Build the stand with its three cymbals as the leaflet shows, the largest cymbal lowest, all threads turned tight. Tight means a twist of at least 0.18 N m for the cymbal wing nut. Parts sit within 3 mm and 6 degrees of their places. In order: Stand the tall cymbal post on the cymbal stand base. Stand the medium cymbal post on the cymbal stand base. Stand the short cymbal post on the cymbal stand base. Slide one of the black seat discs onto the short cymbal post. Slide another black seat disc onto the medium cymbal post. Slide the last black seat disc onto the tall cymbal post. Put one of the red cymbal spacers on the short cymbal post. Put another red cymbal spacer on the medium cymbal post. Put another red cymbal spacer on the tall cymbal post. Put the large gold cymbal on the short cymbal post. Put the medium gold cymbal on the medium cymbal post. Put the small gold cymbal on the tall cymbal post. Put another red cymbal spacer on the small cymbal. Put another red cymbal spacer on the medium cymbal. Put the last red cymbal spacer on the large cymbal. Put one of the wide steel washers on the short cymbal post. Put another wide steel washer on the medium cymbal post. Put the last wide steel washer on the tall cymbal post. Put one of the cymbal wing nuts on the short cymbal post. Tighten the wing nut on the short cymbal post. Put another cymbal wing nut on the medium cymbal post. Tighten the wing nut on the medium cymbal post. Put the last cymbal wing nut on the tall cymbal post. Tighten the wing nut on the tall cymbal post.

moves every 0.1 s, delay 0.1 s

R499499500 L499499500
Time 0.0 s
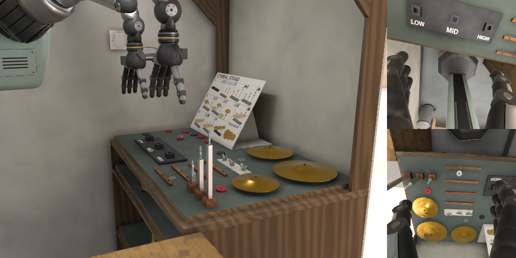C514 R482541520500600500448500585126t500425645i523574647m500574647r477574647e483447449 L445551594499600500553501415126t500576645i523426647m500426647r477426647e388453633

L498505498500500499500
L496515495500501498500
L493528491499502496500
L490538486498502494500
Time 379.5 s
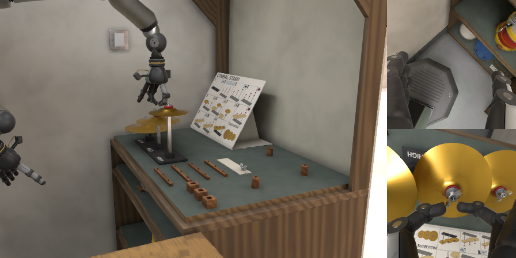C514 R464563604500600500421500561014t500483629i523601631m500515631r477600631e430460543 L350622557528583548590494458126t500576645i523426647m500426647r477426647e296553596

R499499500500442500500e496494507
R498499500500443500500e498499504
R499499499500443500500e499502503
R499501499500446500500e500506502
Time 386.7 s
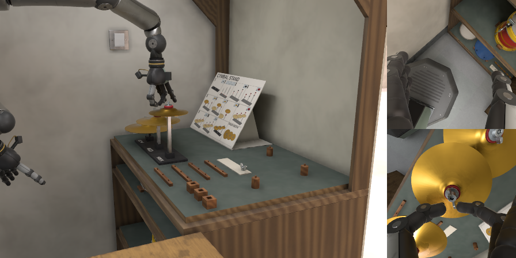C514 R463564604500600500517500599014t500483628i523601630m500515630r477601631e432467541 L350622557528583548590494458126t500576645i523426647m500426647r477426647e297553596

R498499500500440500500e496488506
R498499500500440500500
R498498499500440500500
R499498500500440500500e495487508
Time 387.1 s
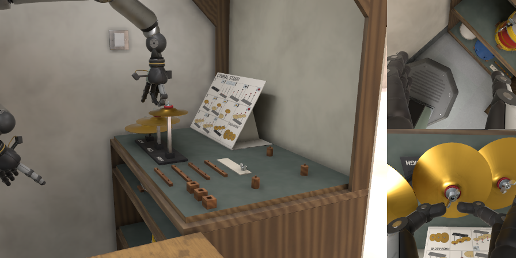C514 R464564604500600500433500574015t500483628i523601630m500516630r477601631e431461542 L350622557528583548590494458126t500576645i523426647m500426647r477426647e296554596

R499499500500442501500
R498499500500443501500e497495505
R498499500500443500500e499500502
R498499500500442500500e499503503
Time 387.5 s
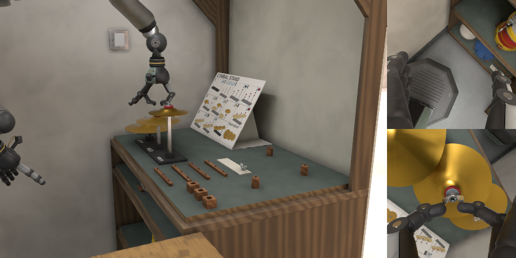C514 R463564604500600500400500497015t500483628i523601630m500516630r477601631e429458544 L350622557528583548591494458126t500576645i523426647m500426647r477426647e296553596

R499502500500446500500e500507502
R498507499500454500500e501510501
R499507499500485500500e501511501
R498504500500521499500e500514502
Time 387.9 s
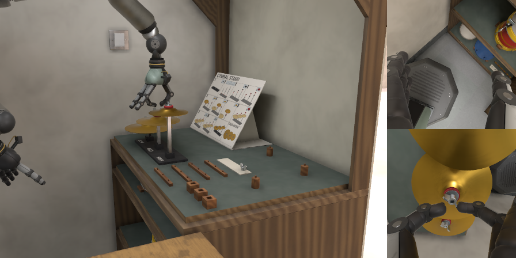C514 R464566604500600500427500432015t500483628i523601630m500516630r477601631e430461544 L350622557528583548590494458126t500576645i523426647m500426647r477426647e296553596

R498502500500546499500 Le501499501
R498500500500556499500
R499500498500559500500
R498498500500561500500
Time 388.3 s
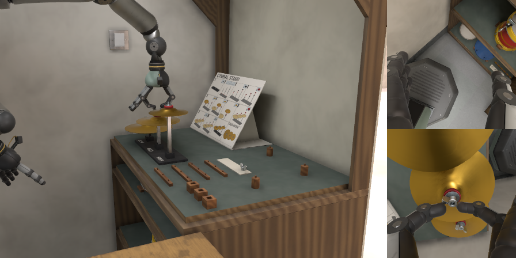C514 R464567604500600500400500494015t500483629i523601630m500516630r477601631e431467542 L350622557528583548591494458126t500576645i523426647m500426647r477426647e296553596

R498499499500560499500m500499500
R498499500500561499500
R499499500500559500500e499509504
R499499500500559500500
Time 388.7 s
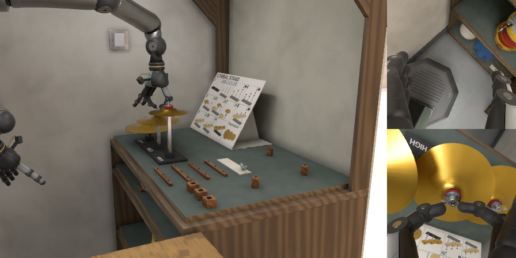C514 R464567604500600500433500574016t500483629i523601630m500516631r477601631e432472541 L350622557528583548591494458126t500576645i523426647m500426647r477426647e296553596

R498499500500559499500t500500501m500498500
R498499499500558499500e500504502
R498499499500558500500
R498499500500558500500e498502504
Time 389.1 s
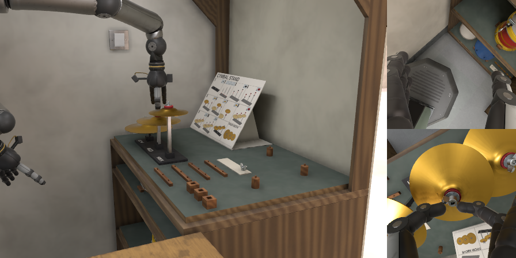C514 R464567604500600500514500599015t500482630i523601630m500516631r477601631e432475541 L350622557528583548591494458126t500576645i523426647m500426647r477426647e296553596

R498499500500557499500t500500499e499498504
R498498500500558499500
R498499499500544500500m500499499
R499499499500522500500t500501499
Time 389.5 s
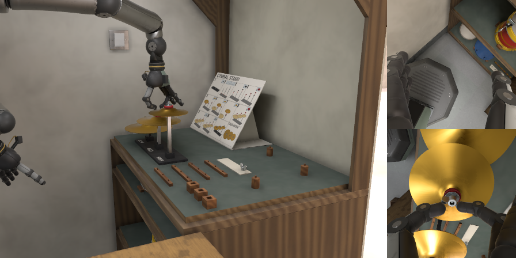C514 R463567604500600500583500556016t500482629i523601630m500515631r477601631e432476541 L350622557528583548590494458126t500576645i523426647m500426647r477426647e296553596

hold
hold
Rt500502499
R498497500500486500500e499494504
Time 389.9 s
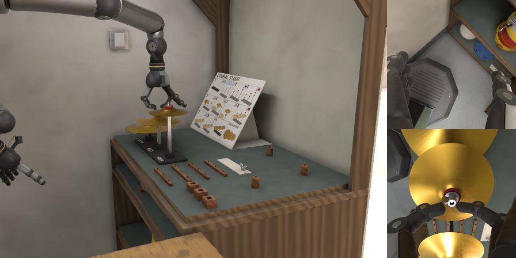C514 R464567604500600500589500546016t500482629i523601630m500515631r477601631e432476541 L350622557528583548590494458126t500576645i523426647m500426647r477426647e296553596

R498494500500462500500
R498491500500446500500e499483503
R498492499500440500500t500499500m500501500
R498494500500440501500t500499500
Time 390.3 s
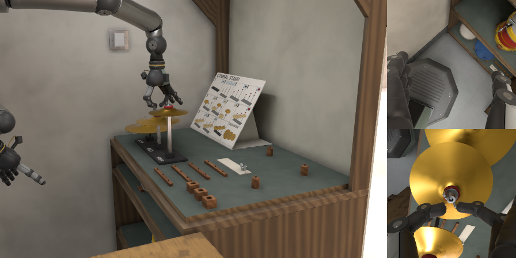C514 R464565604500600500548500588014t500483629i523601630m500515630r477601631e432469541 L350622557528583548590494458126t500576645i523426647m500426647r477426647e296553596

R498497500500440501500
R499498501500440500500
R498499499500440500500e497486505
R498498500500440501500 Le500501501
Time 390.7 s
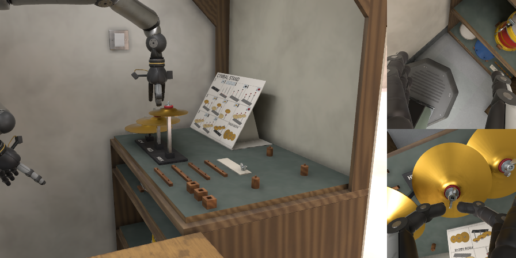C514 R464564604500600500461500592015t500483629i523601630m500516630r477601631e431464542 L350622557528583548590494458126t500576645i523426647m500426647r477426647e297552596

R498498500500440501500
R498499500500441500500
R499498500500442500500
R498499500500442500500
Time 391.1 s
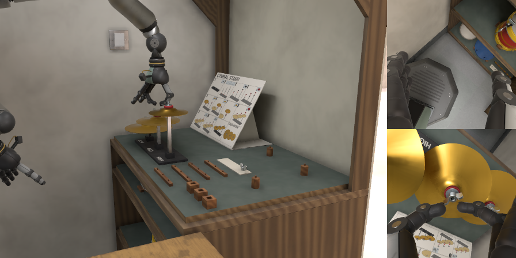C514 R463564604500600500404500528015t500482629i523601630m500516630r477601631e430459544 L350622557528583548591494458126t500576645i523426647m500426647r477426647e296553596

R498499500500443500500e498499504
R499500499500445500500e500506502
R499505499500449500500e501511501
R499507499500467500500e502515500
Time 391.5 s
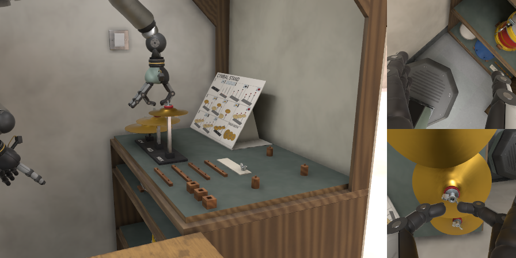C514 R464564604500600500415500448015t500482629i523601630m500516630r477601631e430459544 L350622557528583548591494458126t500576645i523426647m500426647r477426647e296553596

R498506500500503500500
R498503500500535500500
R498501500500552499500
R498500499500559499500
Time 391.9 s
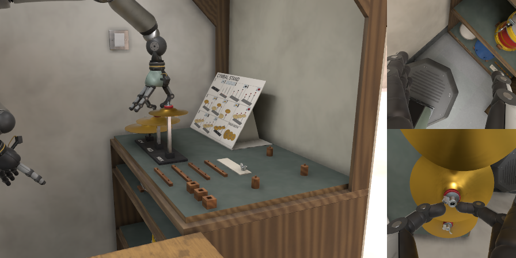C514 R464567604500600500408500461016t500482629i523601630m500516630r477601631e431465543 L350622557528583548590494458126t500576645i523426647m500426647r477426647e296553596

R498499499500560499500
R499499499500559500500t500501500
R499499500500560500500m500499500
R498499500500560499500e500509502
